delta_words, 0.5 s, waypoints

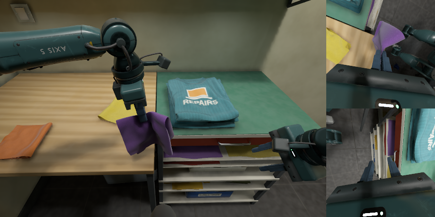R 267 383 244, -25 89 39, -21 -44 87, 38. L -57 299 325, 14 99 0, 17 -2 -99, 4. Base. Head 0 40. Camera 1297, 0 64 77, 100 0 0

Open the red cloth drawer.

R left 2 down 1 away 1 tipleft 1 L right 0 tipaway 0 close 2 B500500500 E500500
